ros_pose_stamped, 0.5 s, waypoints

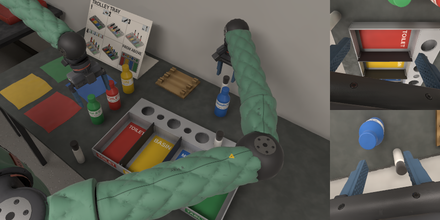R 941 -259 196, -1 0 -100, 5 100 0, 60. L 506 63 222, 2 -21 -98, 99 -13 5, 110. Base. Camera 121 -577 922, 52 41 -75, 62 -79 0
right_pose: {position: {x: 0.9411, y: -0.2588, z: 0.1956}, orientation: {x: -0.025, y: -1.000, z: 0.001, w: 0.003}}
right_gripper: {position: 0.0602}
left_pose: {position: {x: 0.5059, y: 0.0632, z: 0.2216}, orientation: {x: 0.749, y: 0.654, z: -0.061, w: 0.085}}
left_gripper: {position: 0.1100}
base: {forward: 0.0000, left: 0.0000, turn_left: 0.000}

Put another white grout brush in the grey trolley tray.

right_pose: {position: {x: 1.0057, y: -0.2362, z: 0.1620}, orientation: {x: -0.040, y: -0.999, z: 0.001, w: -0.001}}
left_pose: {position: {x: 0.5057, y: 0.0640, z: 0.2222}, orientation: {x: 0.749, y: 0.654, z: -0.061, w: 0.085}}
